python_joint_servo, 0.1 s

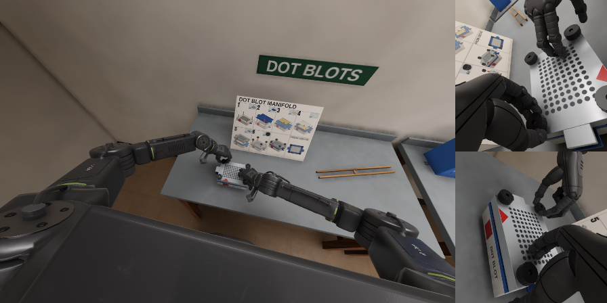R joints 37 31 -84 100 16 -43 40, 409 -5 71, 4 3 -100, 70 71 5, 66, tips 12 0 105, 19 80 105, 5 77 104, -8 34 56, -18 33 50. L joints 45 38 -77 79 84 -38 -43, 492 120 77, 0 0 -100, -35 94 0, 16, tips 12 -24 104, 20 -51 105, 6 -53 105, -8 -34 53, -17 -33 48. Torso joints 871. Base. Camera 117 15 749, 54 12 -83, 22 -98 0
right.servo_j([0.647, 0.546, -1.471, 1.738, 0.274, -0.754, 0.704])
right.gripper.move(0.066)
right.move_thumb(0.012, 0.000, 0.105)
right.move_index(0.019, 0.080, 0.105)
right.move_middle(0.005, 0.077, 0.104)
right.move_ring(-0.008, 0.034, 0.056)
right.move_little(-0.018, 0.033, 0.050)
left.servo_j([0.792, 0.666, -1.345, 1.376, 1.474, -0.657, -0.757])
left.gripper.move(0.016)
left.move_thumb(0.012, -0.024, 0.104)
left.move_index(0.020, -0.051, 0.105)
left.move_middle(0.006, -0.053, 0.105)
left.move_ring(-0.008, -0.034, 0.053)
left.move_little(-0.017, -0.033, 0.048)
torso.move(0.871)
base.move(0.000, 0.000, 0.000)

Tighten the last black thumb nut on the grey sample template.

right.servo_j([0.662, 0.522, -1.494, 1.690, 0.327, -0.759, 0.680])
right.gripper.move(0.070)
right.move_index(0.018, 0.081, 0.105)
right.move_middle(0.008, 0.084, 0.108)
right.move_little(-0.018, 0.033, 0.049)
left.servo_j([0.805, 0.630, -1.320, 1.297, 1.606, -0.758, -1.011])
left.gripper.move(0.001)
left.move_thumb(0.015, -0.048, 0.096)
left.move_index(0.018, -0.043, 0.102)
left.move_middle(0.005, -0.042, 0.100)
left.move_ring(-0.008, -0.034, 0.051)
left.move_little(-0.016, -0.033, 0.046)
torso.move(0.870)
